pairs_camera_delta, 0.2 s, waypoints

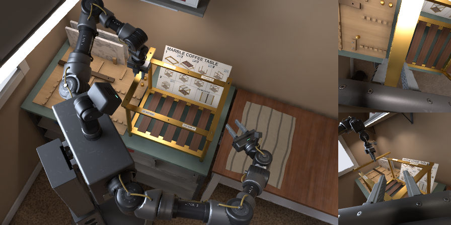R 285 56 1506, -49 -70 52, 87 -40 29, 40. L -155 -192 1755, -5 49 87, 94 32 -13, 30. Base. Camera 1849, 5 -49 -87

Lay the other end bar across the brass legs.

R: position x=+0 y=+0 z=+0 | L: position x=-1 y=+4 z=+6 grip=-30 | base forward=+0 left=+0 turn_left=+0.0
